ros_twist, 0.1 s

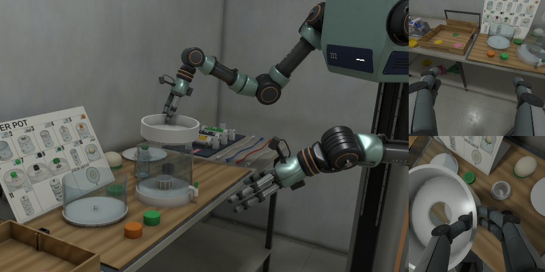R 613 -320 259, 39 11 -92, -6 -99 -14, 0, tips 0 -8 144, 12 7 146, -12 8 146. L 565 295 231, 71 -44 -55, -54 -84 -2, 126, tips 0 75 145, 12 -74 147, -12 -74 147. Base. Camera 921 1100 597, -29 -92 -27, -96 29 5

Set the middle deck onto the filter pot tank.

right_twist: {linear: {x: 0.032, y: 0.044, z: -0.044}, angular: {x: -0.05, y: 0.01, z: -0.09}}
right_gripper: {position: 0.000}
right_thumb: {thumb_x: 0.000, thumb_y: 0.000, thumb_z: 0.000}
right_index: {index_x: 0.000, index_y: 0.000, index_z: 0.000}
right_middle: {middle_x: 0.000, middle_y: 0.000, middle_z: 0.000}
left_twist: {linear: {x: 0.000, y: 0.000, z: 0.000}, angular: {x: 0.00, y: 0.00, z: 0.00}}
left_gripper: {position: 0.126}
left_thumb: {thumb_x: 0.000, thumb_y: 0.000, thumb_z: 0.000}
left_index: {index_x: 0.000, index_y: 0.000, index_z: 0.000}
left_middle: {middle_x: 0.000, middle_y: 0.000, middle_z: 0.000}
cmd_vel: {linear: {x: 0.000, y: 0.000}, angular: {z: 0.00}}
